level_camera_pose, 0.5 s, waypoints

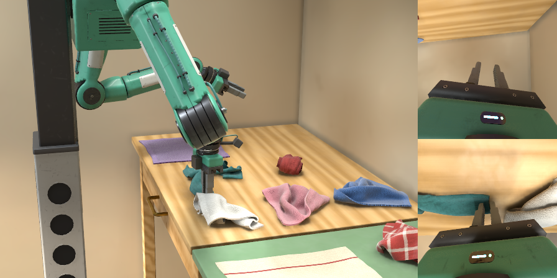R -4 682 1668, -1 100 -2, 43 -2 -90, 14. L 118 497 2158, 87 46 19, -9 -23 97, 30. Base. Camera 846, 0 30 95, 100 0 0
R499670667499600498543498410014 L529624790587546519491477597030 B500500500

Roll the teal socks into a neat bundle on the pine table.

R499668667499600498545499411025 L529624789
